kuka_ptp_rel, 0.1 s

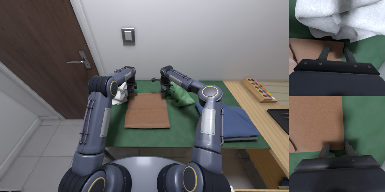R joints 13 70 47 54 -65 82 -59, 637 -152 815, -1 0 -100, 100 -1 -1, 50. L joints -17 66 -15 52 -6 67 103, 635 100 815, -1 0 -100, 100 -1 -1, 50. Torso joints 451. Base. Head 0 49. Camera 51 0 1462, 66 0 -75, 0 -100 0

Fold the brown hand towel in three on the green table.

R: PTP_REL {A1 0.14, A2 -0.16, A3 0.01, A4 0.43, A5 0.01, A6 -0.16, A7 0.19}
R: GRIP(49.5)
L: PTP_REL {A1 0.07, A2 -0.21, A3 0.09, A4 0.44, A5 0.07, A6 -0.41, A7 -0.10}
